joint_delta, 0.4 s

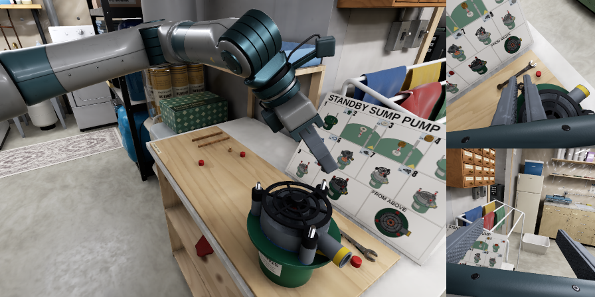R joints 46 75 8 142 -116 72 47, 520 -383 536, 98 19 -7, 18 -98 -3, 128. L joints 97 18 -86 108 -115 77 65, 654 -75 244, 53 -29 -80, -48 -88 0, 12. Torso joints 660. Base. Camera 298 -293 491, 44 74 -50, 86 -52 -1

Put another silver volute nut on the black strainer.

R492498507502499500499500 L494490490502486496516488 T502 B500500500
